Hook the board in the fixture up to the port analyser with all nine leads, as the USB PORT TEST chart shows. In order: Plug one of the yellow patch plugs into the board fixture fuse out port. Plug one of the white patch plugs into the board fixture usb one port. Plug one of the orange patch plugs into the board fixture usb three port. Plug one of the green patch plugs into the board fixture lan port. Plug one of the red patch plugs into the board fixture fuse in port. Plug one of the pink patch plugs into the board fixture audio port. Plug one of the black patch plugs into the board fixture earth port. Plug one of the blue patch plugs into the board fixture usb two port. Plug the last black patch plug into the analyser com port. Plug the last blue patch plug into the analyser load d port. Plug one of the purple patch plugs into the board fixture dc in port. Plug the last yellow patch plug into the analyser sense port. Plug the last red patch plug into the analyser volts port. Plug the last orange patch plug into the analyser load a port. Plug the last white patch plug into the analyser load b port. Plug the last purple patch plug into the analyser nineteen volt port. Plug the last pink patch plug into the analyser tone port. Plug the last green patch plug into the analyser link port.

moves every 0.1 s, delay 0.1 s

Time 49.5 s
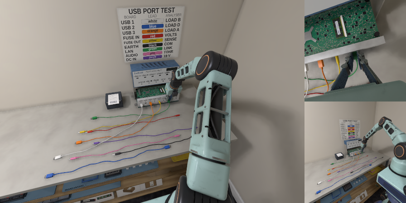C542 R535660439492594534597500523019e550546342

R500500500
R501494499
R502479495
R503468490500504500500
R505466487499513500500
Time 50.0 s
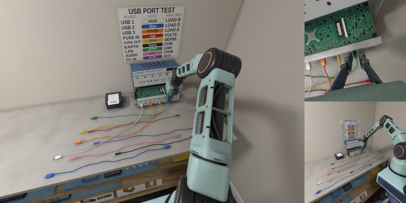C542 R536654437492594534598500522021e550543340

R505474486499521500528
R505489487499525499500
R506500487498527499500
R506505488498528500500
R507505488499529500500
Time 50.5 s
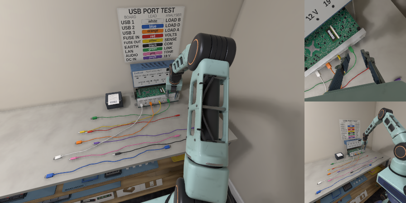C542 R539646430507594533598500479050e539531334

R507506487499528500500
R506506487499528500500
R506506487499528500500
R506505488499528500500
R506506487499529500500
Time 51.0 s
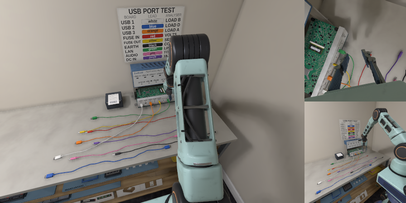C542 R543649423521595524574500433049e524531335

R506507486499529500500e486508505
R506508485499528500500
R508512484499525500500
R508520482499520500500
R508524481500514500500
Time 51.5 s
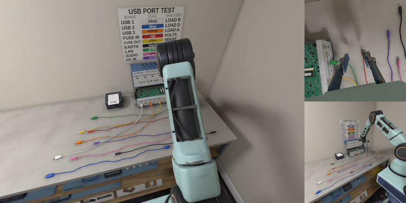C542 R546654415530595510531500405049e517535338

R506520486
R503513491500502500500
R501508495
hold
R500501500
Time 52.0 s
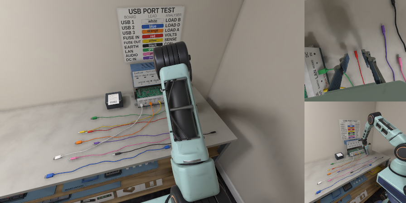C542 R548662409530595507522500402049e515538339

R500500500
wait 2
R499503500500500500470
R499507499
R499511499
R500512500501499500475
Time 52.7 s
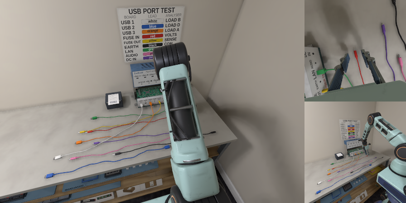C542 R548664409530595507522500403036e515540340

R500510500
R500507500500500500483
hold
R500501500
hold
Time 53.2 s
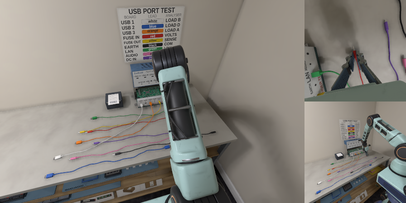C542 R548668409530595507523500403010e514541341

hold
hold
hold
hold
R499484500500499500500
R497468501500497500500
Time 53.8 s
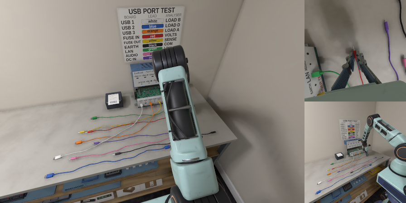C542 R548668409530595507523500403009e514541341

R491463503500488500500
R484470505499479500500
R480482506499474499500
R479493506500472500500
R479499507500472500500
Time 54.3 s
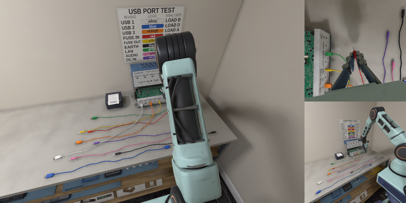C542 R539653412526595518558500419009e516529332

R479499506500472500500
R478499506500472501500
R478498506500472501500
R479498506500472501500
R479499505500473501500
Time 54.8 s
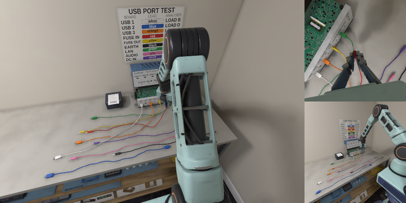C542 R529652415515595528589499455009e521527331

R478498506500472500500
R478499506500472500500
R478502508500472501500e526507506
R478506510500473501500e526512510
R482513514500479501500
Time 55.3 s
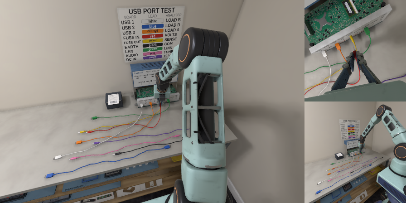C542 R517652419499595531600499506009e531528332

R486519517500487501500
R492518515501494500500
R497512510
R498505506
R498501505
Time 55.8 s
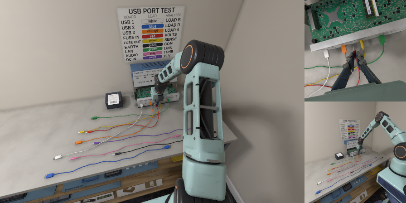C542 R512660426493595531597500523009e536537339

R499500504
hold
R500500501
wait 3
R500499501
R500499502
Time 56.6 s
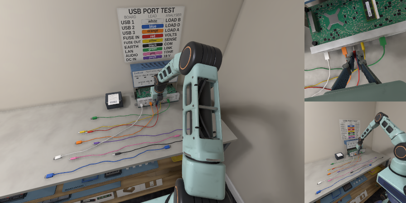C542 R511660427493595531597499523009e535538340

R499499503
R499500505
R498500505
R498500505
R499499506
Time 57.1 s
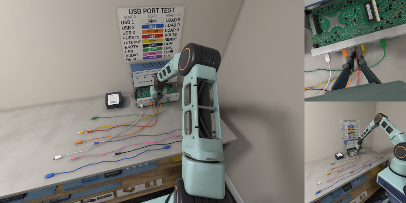C542 R511660429493595530597500523009e535540341

R499499507
R499499508
R498499509502500501500
R499499508
R498499510
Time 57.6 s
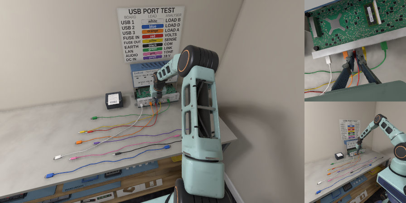C542 R510660432493595530597500523009e535542343

R498498511503500500500
R498498511
R498498508
hold
hold
R499499503501500501500
